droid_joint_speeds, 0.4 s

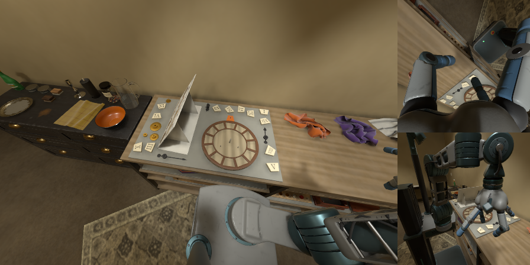R joints 94 -25 0 93 -37 87 -121, 204 -432 1131, 2 2 -100, 2 100 2, 58, tips 0 -38 157, 124 0 138, 0 39 158, -124 0 138. Torso joints 590. Base. Head 10 55. Camera 10 175 1557, 57 9 -82, 17 -99 0

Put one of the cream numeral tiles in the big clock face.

[-0.46, -0.67, 0.24, 0.54, 0.56, -0.78, 0.96, 0.64, 0.000, 0.000, 0.000, 0.000, 0.000, 0.000, 0.000, 0.000, 0.000, 0.000, 0.000, 0.000, 0.000, 0.000, 0.000, 0.000, 0.00, 0.00]
